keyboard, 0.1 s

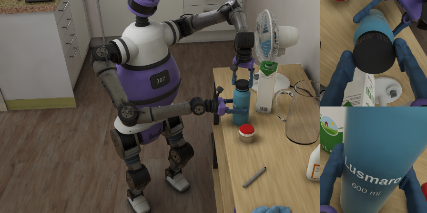R 306 1084 1469, 99 13 8, 8 0 -100, 76. L 301 951 1467, 0 100 0, -91 0 42, 58. Camera 1176, -4 58 81, 100 7 0

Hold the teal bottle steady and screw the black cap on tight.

R> x9 L> f2 x11
